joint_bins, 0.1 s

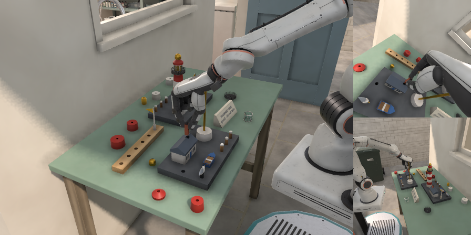R joints -42 -11 129 -45 37 45, 456 292 145, 4 1 -100, 97 22 4, 0, tips 22 53 176, 23 81 178, 10 64 89, -15 61 79, -31 60 72. Torso joints 410. Base. Camera -68 939 666, 57 -64 -51, -76 -65 -2

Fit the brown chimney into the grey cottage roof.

127 128 129 122 128 135 1 128 128 128 128 128 128 128 128 128 128 128 128 128 128 128 128 128 128 128
